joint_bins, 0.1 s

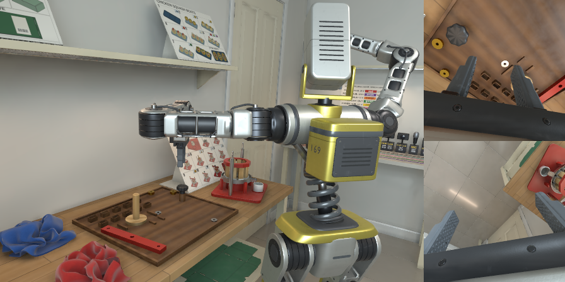R joints -22 142 53 83 -42 108 -144, 378 -244 518, 0 0 -100, 0 100 0, 110. L joints 79 86 -76 115 -89 93 -78, 352 393 204, 0 0 -100, -95 30 0, 50. Torso joints 465. Base. Camera -788 583 522, 95 -26 -20, -26 -97 4

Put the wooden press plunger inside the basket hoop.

128 128 128 128 128 128 128 255 123 142 126 123 128 120 109 117 128 128 128 128
